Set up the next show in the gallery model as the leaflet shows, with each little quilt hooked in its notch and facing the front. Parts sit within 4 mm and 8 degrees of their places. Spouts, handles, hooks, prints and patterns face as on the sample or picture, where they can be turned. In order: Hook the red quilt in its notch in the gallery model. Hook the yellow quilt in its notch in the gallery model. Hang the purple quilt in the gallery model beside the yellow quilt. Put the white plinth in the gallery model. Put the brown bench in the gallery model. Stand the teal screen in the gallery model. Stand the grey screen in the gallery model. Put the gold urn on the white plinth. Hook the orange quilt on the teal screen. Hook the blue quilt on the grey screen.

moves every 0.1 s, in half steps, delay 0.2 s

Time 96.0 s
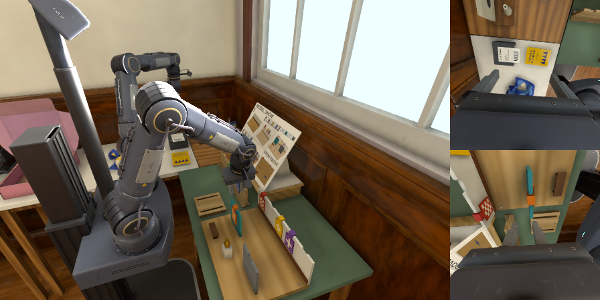C530 R506645428493598520405499470031e464542375 L429602573500600500530500405110e395539502

R513512601487500495500
R512516599486500493500
R512522595484500494500
R510528585487500495500
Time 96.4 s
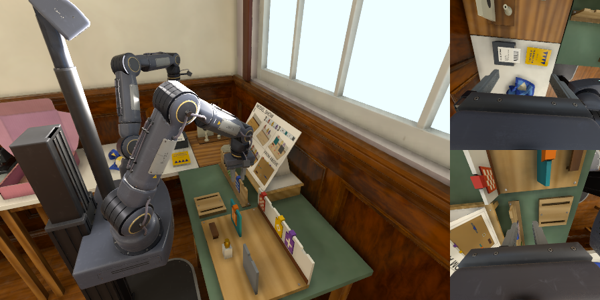C530 R508646446496599511404499471031e467545390 L429602573500600500530500405110e395539502

R508536570490500496500
R505536542
R503530516
R501516502500500500500
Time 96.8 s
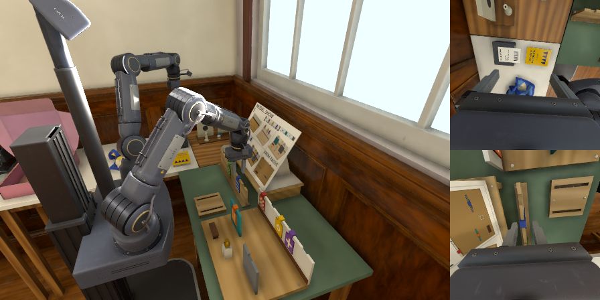C530 R510654466500600500404500470031e470557412 L429602573500600500530500405110e395539502

R499506498
hold
hold
hold
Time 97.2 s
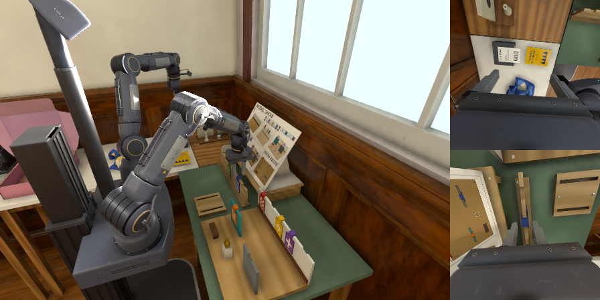C530 R511657468500600499404499471031e470558414 L429602573500600500530500405110e395539502

R499498498
R499502498
R499508498502500499500
R498518496
R498526496
R498526496502500499492
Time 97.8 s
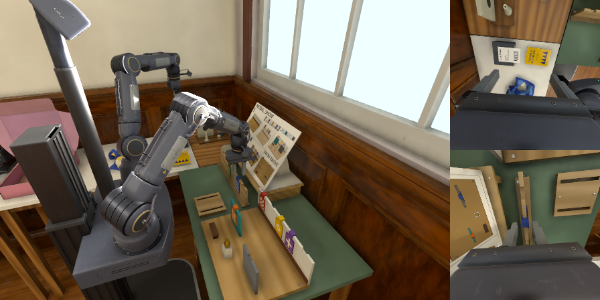C530 R511658468500600500404500470031e471558414 L429602573500600500530500405110e395539502

R498522496
R499514498
hold
R499498498
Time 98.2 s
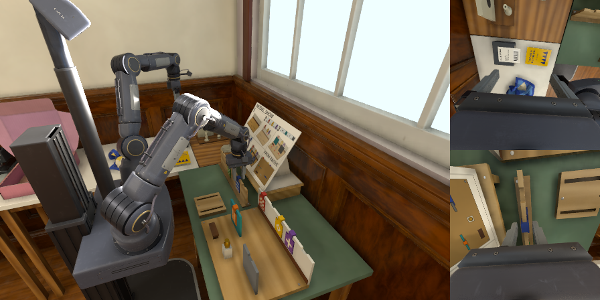C530 R511663467500600501404500471031e472560415 L429602573500600500530500405110e395539502

R499498498500500500490
hold
hold
hold
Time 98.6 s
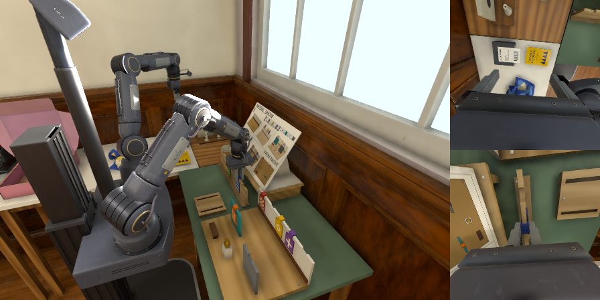C530 R511664467500600501404500471016e472561415 L429602573500600500530500405110e395539502

R499486498501500497496
R499472498
R499462498
R500456496500500500500
R499442498
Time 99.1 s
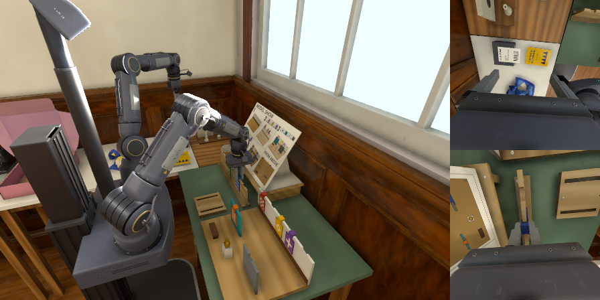C530 R511661468501600501404501471016e471559414 L429602573500600500530500405110e395539502

R499426494e491476473
R498420475
R498424449
R498434423
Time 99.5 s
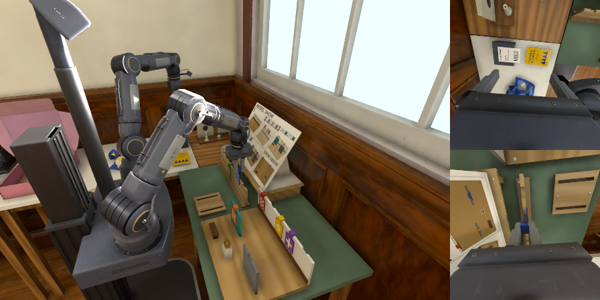C530 R511648467501600501404501470016e468553408 L429602573500600500530500405110e395539502

R498446403
R498458392
R499466390
R500470387
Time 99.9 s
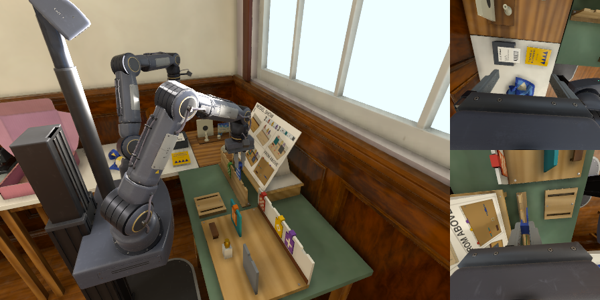C530 R511635450501600501404501471016e463544392 L429602573500600500530500405110e395539502

R499476385
R497480386
R497482386
R497486386
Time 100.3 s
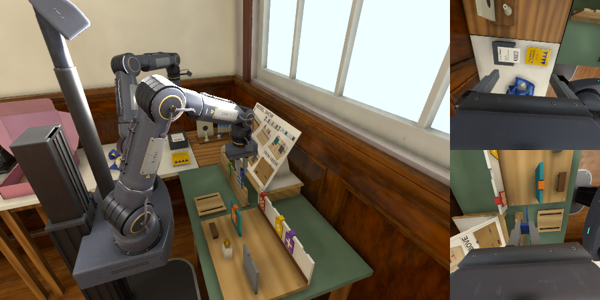C530 R511630430501600501404501470016e459539379 L429602573500600500530500405110e395539502

R499488385
R498490383
R499494385
R497498382
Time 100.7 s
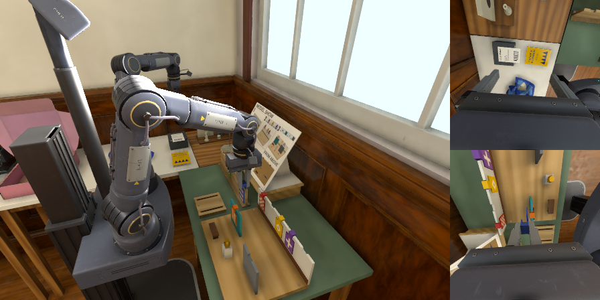C530 R511627406501600501404501470016e452537364 L429602573500600500530500405110e395539502

R498500383
R497504386
R497510386
R497518397
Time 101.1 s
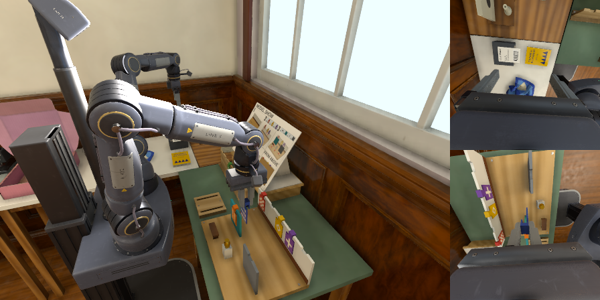C530 R511626382501600501404501471016e445536353 L429602573500600500530500405110e395539502

R499526416
R500542448
R499556477
R497566493
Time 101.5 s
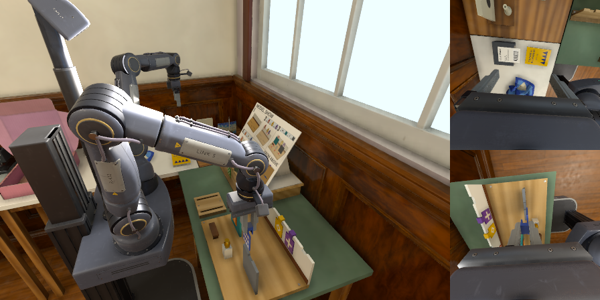C530 R511630361501600501404501470016e442537349 L429602573500600500530500405110e395539502

R497570499
R499558498
R499540498
R497518499
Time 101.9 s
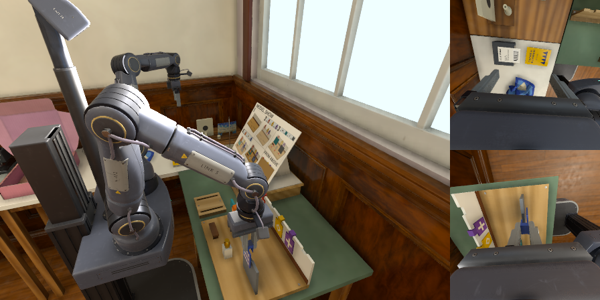C530 R511643358500600501404501471016e449538352 L429602573500600500530500405110e395539502

hold
hold
hold
R505502502
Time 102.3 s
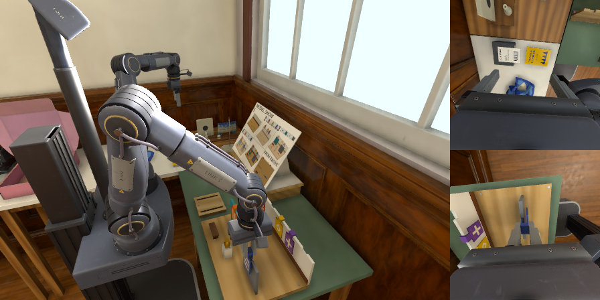C530 R511649358501600501404501471016e452539354 L429602573500600500530500405110e395539502

R509506505503500501500
R506514504
R502520499
R499526498
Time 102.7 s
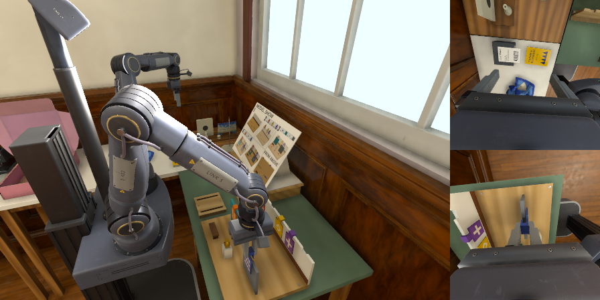C530 R512649359500600501404501471016e454539354 L429602573500600500530500405110e395539502

R497528499
R497524499
R497516499
hold
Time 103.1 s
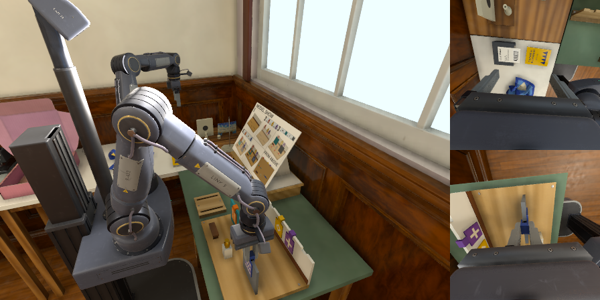C530 R513655359500600502404501471016e458540355 L429602573500600500530500405110e395539502

R499502498
hold
hold
R497498499500500500512
hold
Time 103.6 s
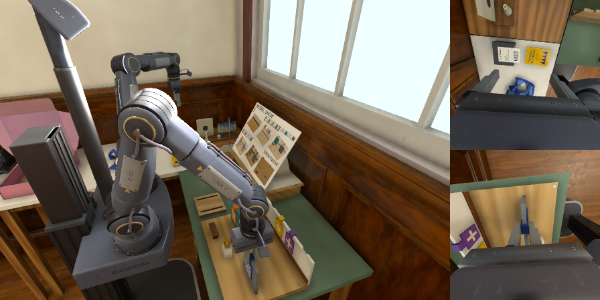C530 R513657359500600502404501470016e460541356 L429602573500600500530500405110e395539502

hold
hold
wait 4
R500486500
R500466500
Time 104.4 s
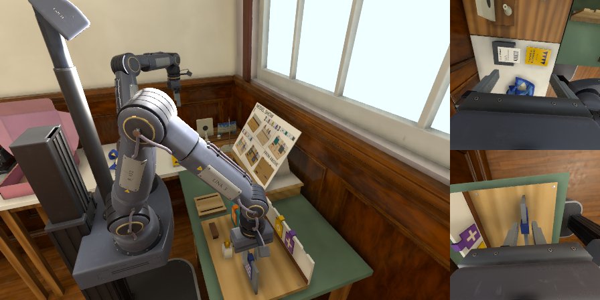C530 R513657359500600502404501470028e459541356 L429602573500600500530500405110e395539502

R497440499
R495422498500500500540
R490416496500500500540
R480424493500500500540
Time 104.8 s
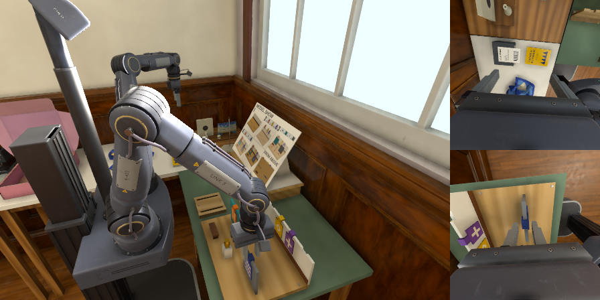C530 R513650359500600502404501470028e455539354 L429602573500600500530500405110e395539502

R465446489500500500540
R455462486500500500540
R462468488500500500540
R475470493500500500540
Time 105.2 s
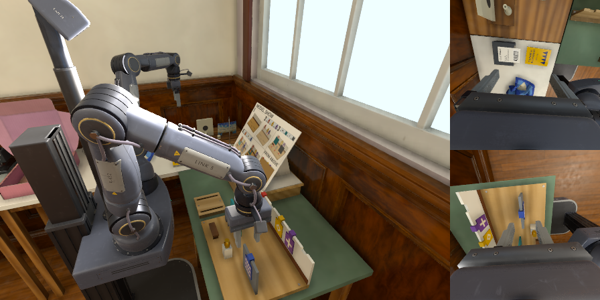C530 R508634357501600502404501470060e438537347 L429602573500600500530500405110e395539502

R488482497500500500540
R494494496500500500534
hold
R499500498
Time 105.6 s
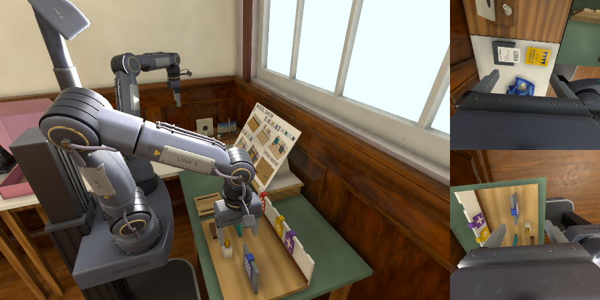C530 R503630356501600502404501470098e433537344 L429602573500600500530500405110e395539502

hold
hold
hold
hold
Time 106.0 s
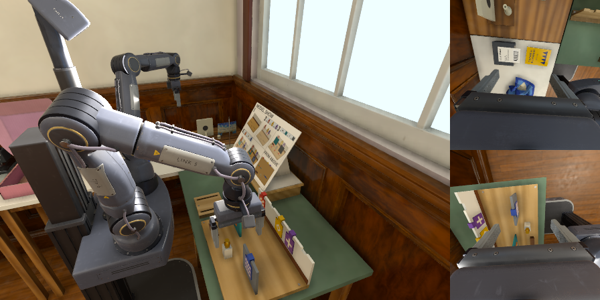C530 R503630356501600502404501470110e433537344 L429602573500600500530500405110e395539502

hold
hold
hold
hold
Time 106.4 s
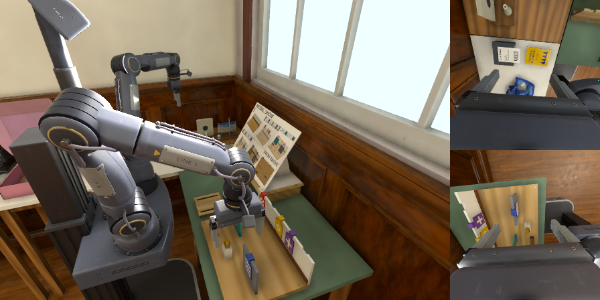C530 R503630356501600502404501470110e433537344 L429602573500600500530500405110e395539502

hold
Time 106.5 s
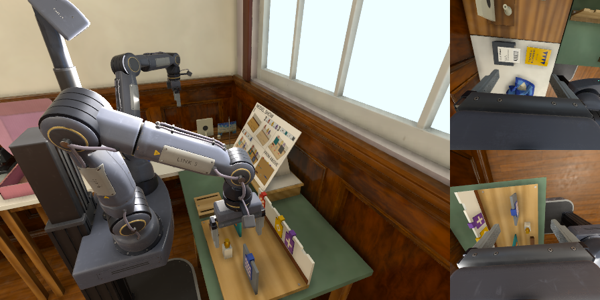C530 R503630356501600502404501470110e433537344 L429602573500600500530500405110e395539502

hold
hold
hold
hold
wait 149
done
